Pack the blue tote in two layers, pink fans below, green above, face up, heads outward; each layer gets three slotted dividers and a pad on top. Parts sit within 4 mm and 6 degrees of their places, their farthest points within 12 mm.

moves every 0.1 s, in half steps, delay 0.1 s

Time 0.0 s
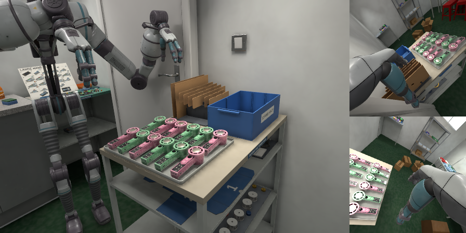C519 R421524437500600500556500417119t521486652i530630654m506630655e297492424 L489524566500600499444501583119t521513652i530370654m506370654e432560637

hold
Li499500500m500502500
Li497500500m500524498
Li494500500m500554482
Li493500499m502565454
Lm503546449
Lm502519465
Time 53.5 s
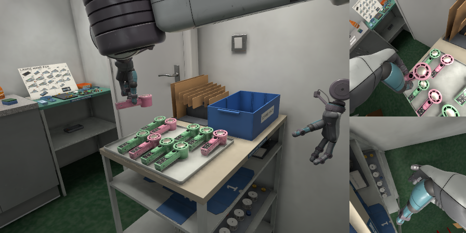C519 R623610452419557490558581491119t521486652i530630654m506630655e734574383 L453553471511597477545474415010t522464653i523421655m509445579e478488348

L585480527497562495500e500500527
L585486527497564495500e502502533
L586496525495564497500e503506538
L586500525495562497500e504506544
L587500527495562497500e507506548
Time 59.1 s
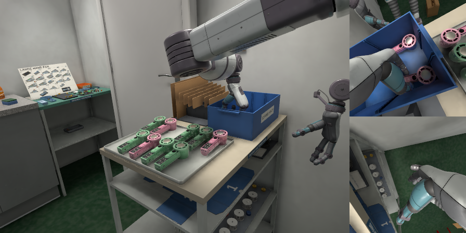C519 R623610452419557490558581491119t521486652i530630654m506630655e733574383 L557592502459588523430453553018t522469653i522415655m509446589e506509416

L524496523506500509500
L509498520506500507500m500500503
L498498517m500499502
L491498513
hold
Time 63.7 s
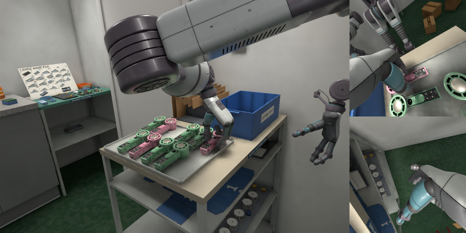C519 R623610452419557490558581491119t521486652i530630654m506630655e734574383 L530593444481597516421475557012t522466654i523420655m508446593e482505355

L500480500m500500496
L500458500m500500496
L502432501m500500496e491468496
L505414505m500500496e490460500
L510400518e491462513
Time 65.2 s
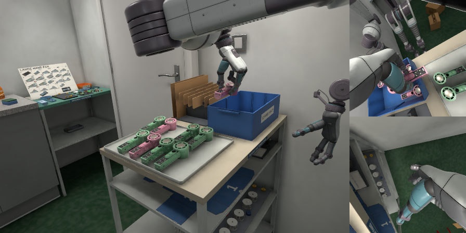C519 R623610452419557490558581491119t521486652i530630654m506630655e733574383 L550550479478595523423469556011t522464653i524422655m509445579e487491391

L558500597509502502500e548502591
L560506595507502503500e552504588
L558508595507502504500e557504585
L558508597509502504500e560502580
L558514595509500502500e561504576
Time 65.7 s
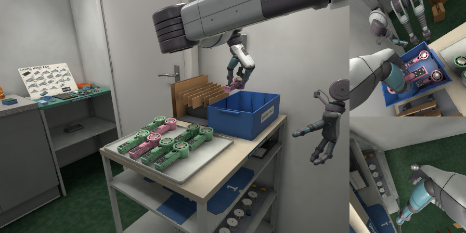C519 R623610452419557490558581491119t521486652i530630654m506630655e733574383 L566551505476593528425464555011t522464653i524422655m509445579e501492416

L552522588509500502500e561508568
L545528578509502502500e557510556
L531534552e541514535
L516538525504500501500e522518515
L502524510
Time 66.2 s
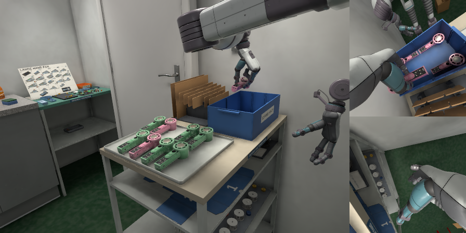C519 R623610452419557490558581491119t521486652i530630654m506630655e733574383 L579557527475591533426460554010t522464653i524421655m509445579e517494434

hold
hold
hold
hold
L500518500504500499500
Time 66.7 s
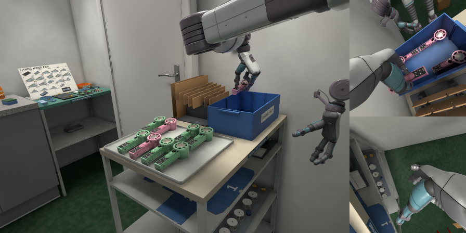C519 R623610452419557490558581491119t521486652i530630654m506630655e733574383 L580560528474590534426459553010t522464653i524421655m509445579e518496434

L500540500505500497500
L498566500
L499578504
L500588502502500500500e513538495
L502586501e511536495
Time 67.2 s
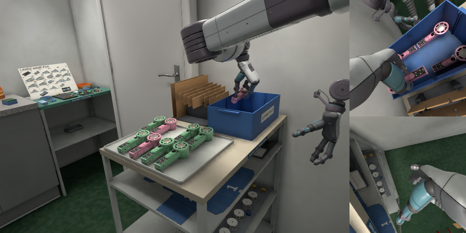C519 R623610452419557490558581491119t521486652i530630654m506630655e734574383 L579573529475590536425459552010t522464653i524421655m509445579e519503432

L500568500e512532497
L500556498e512528497
L499532502e508514498
L500524500
L500514500
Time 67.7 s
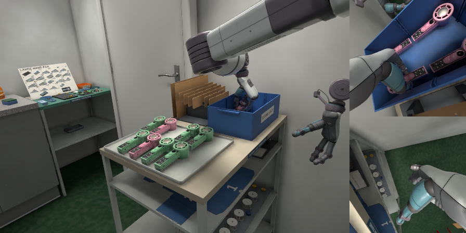C519 R623610452419557490558581491119t521486652i530630654m506630655e733574383 L580590530475590537425458552010t522464653i524421655m509445579e522511432

hold
hold
hold
hold
L502498501
hold
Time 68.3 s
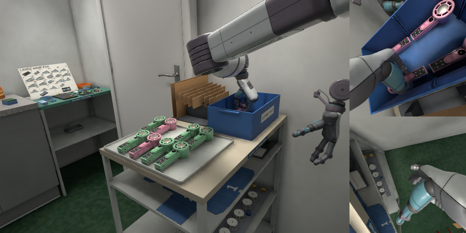C519 R623610452419557490558581491119t521486652i530630654m506630655e734574383 L580592530476590537425458552010t522464653i524421655m509445579e522512432

hold
hold
L500500500t501492498i501509498
Lt499500500i500501500
Lt500501500i500499500
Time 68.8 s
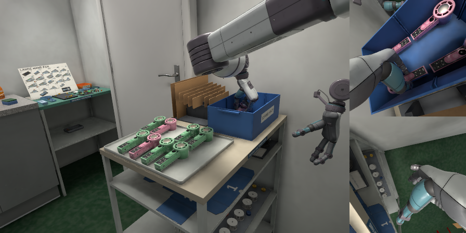C519 R623610452419557490558581491119t521486652i530630654m506630655e734574383 L580592530475590537425458552011t522464653i524421655m509445579e523512432

Lt500501500
Lt500501500
Li500499500
Lt500503500i500498500
Li499498499
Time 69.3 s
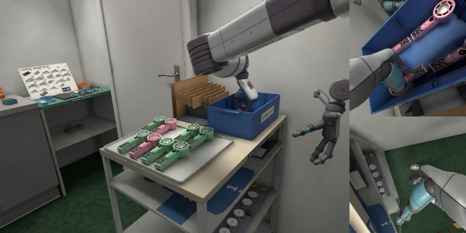C519 R623610452419557490558581491119t521486652i530630654m506630655e734574383 L580592530476590537425458552015t521467653i523419655m509445579e523512432

Li500499499
Lt500499500i499498500m500501505
L496500491501500504500m500501508
L490498476506500507500m500501509
L483496465509498510500m500500506
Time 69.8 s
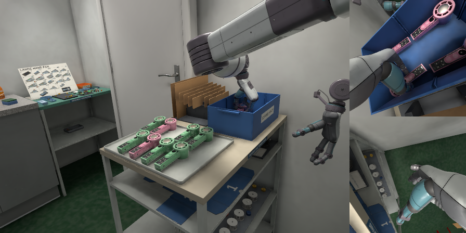C519 R623610452419557490558581491119t521486652i530630654m506630655e734574383 L580592529475589537426457552017t521469653i523416655m509446584e522512431

L480496458509498510500
L479496464509498510500m500500503
L480498476506498509500m500500503
L482500492m500499502
L484500504500500502500m500499501
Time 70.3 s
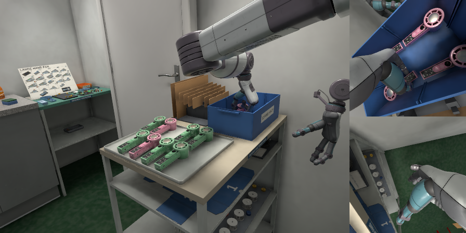C519 R623610452419557490558581491119t521486652i530630654m506630655e734574383 L574591520466583544429447547017t521468653i523415655m509447592e513510424

L488500509
L493500506
L500492500
L505476495
L505454495e488472503
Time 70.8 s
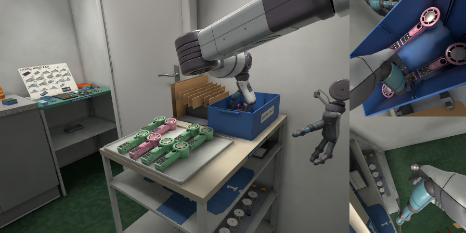C519 R623610452419557490558581491119t521486652i530630654m506630655e734574383 L572590521465583544430446546017t521468653i523415655m509446592e513509423

L505436495e486462503
L494418491498500499500e479458497
L475406481497500497500e470454485
L451410468495500495500e457456465
L427426454492500494500e449462448
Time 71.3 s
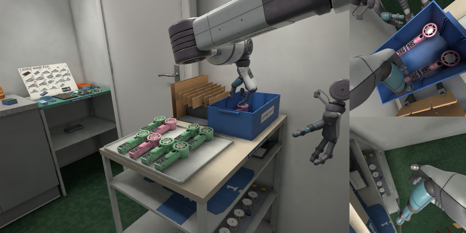C519 R623610452419557490558581491119t521486652i530630654m506630655e734574383 L570572519466584543429447547017t521468653i523415655m509446592e507500422

L412450443488498493500e445474435
L405464438488498493500e446480429
L403474437487500491500e449484424
L402486435487500491500e455490422
L400490435487500491500e461490423
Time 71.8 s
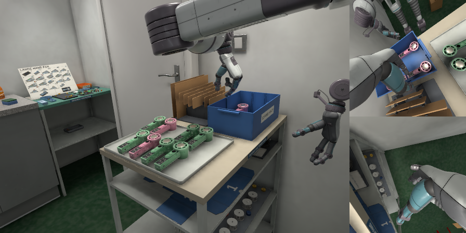C519 R623610452419557490558581491119t521486652i530630654m506630655e734574383 L548558503472589536426456551017t521468653i523415655m509446592e493493404

L400494435487500491500e466492426
L400500433488500493500e468494427
L402502435488498493500e473494430
L402498435488498493500e478492435
L402498435488500493500e481490439
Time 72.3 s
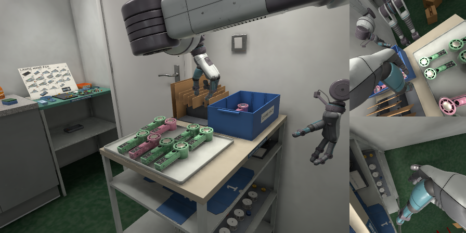C519 R623610452419557490558581491119t521486652i530630654m506630655e734574383 L522557485480594526423468555017t521468653i523415655m509446592e484491384

L402502435487500491500e483492445
L403500437487500491500e486492450
L401502437488498493500e489494453
L403506437488498493500e492494459
L405516436488500493500e494498465
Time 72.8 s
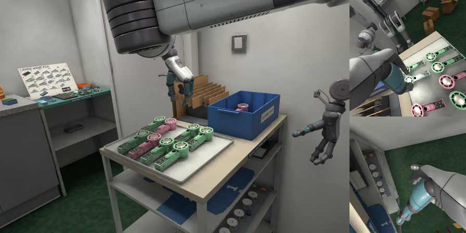C519 R623610452419557490558581491119t521486652i530630654m506630655e734574383 L495557467488598516420481557017t521468653i523415655m509446592e479488368

L405522438488500495500e497500472
L408536440488500495500e499508480
L413548445490500494500e502512489
L429570451490500494500e504522499
L447582465493500497500e506528509
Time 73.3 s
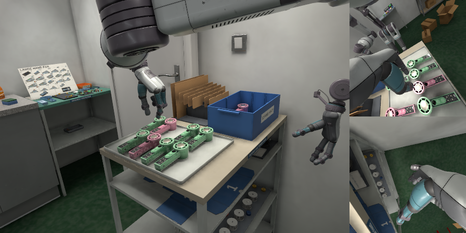C519 R623610452419557490558581491119t521486652i530630654m506630655e734574383 L470565450496600507419493558017t521468653i523415655m509446592e479490361

L469582481496500499500e507530513
L488568495
L498542500
L502518500
hold
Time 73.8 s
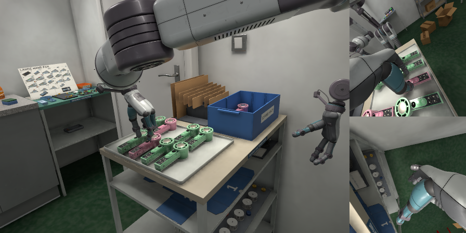C519 R623610452419557490558581491119t521486652i530630654m506630655e733574383 L462583445498600503419497558017t521468653i523415655m509446592e480497364

hold
hold
hold
L499520504500500502500
L499538506499500504500
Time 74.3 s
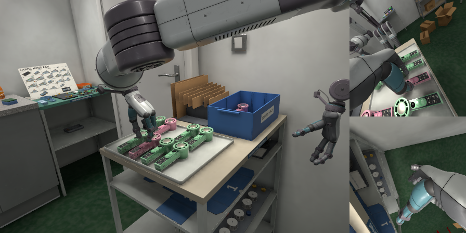C519 R623610452419557490558581491119t521486652i530630654m506630655e734574383 L462584445497600503419496558017t521468653i523415655m509446592e480497364

L499546504
L498538500
L500524498
hold
hold
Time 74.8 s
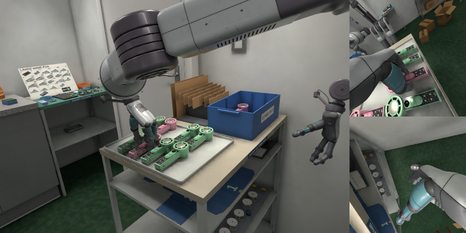C519 R623610452419557490558581491119t521486652i530630654m506630655e734574383 L462593445496600503419495558017t521468653i523415655m509446592e482501366

hold
Lt500498500i500503500
Lt500495500i501506500
Li501506500
Lt500496500i501506500
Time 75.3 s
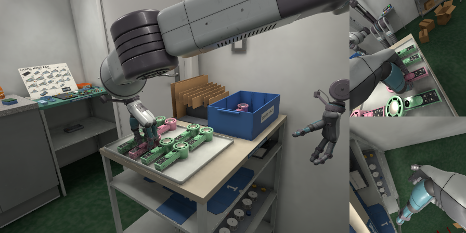C519 R623610452419557490558581491119t521486652i530630654m506630655e734574383 L462593445496600503419495558012t522465653i523419655m509446592e482501366

Li500504499
Lt500491498i501510497m500500497
Lt501484495i502516495m500501496
Lt502482495i503516495m500500496
L500496500t502482495i503518495m500500496
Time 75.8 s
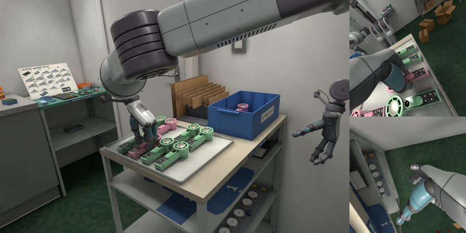C519 R623610452419557490558581491119t521486652i530630654m506630655e734574383 L462593445496600503419495558009t521464653i523422655m509446589e482501366

L500478500m500500496
L500454502m500500496e493474489
L502428501502498500500t502482495m500500496e490464484
L509408502500494500500e489462478
L523400509500480498500m500500496e488464474
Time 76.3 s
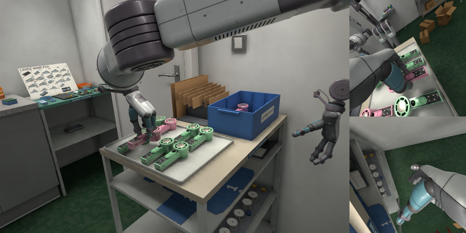C519 R623610452419557490558581491119t521486652i530630654m506630655e733574383 L463581446495600503418494558009t521463653i524422655m509446583e481497364

L542402519500464498500e489468472
L558414527500450498500e492476467
L569434531501440498500m500498498e495486462
L573460532501436498500e496494458
L571472532501436498500e498496457
